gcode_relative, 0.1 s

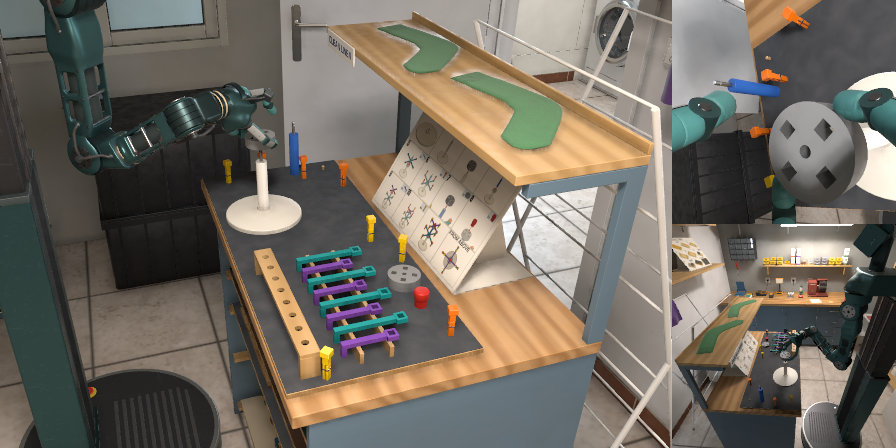R 430 -21 233, 63 43 -65, -53 -38 -76, 73, tips 0 -44 153, 39 23 153, -40 23 153. Base. Camera 114 -1439 834, 28 81 -51, 95 -32 1

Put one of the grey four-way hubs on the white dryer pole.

G91 G1 X0.4 Y-0.1 Z-1.5 A0.0 B0.0 C0.0 S58.7
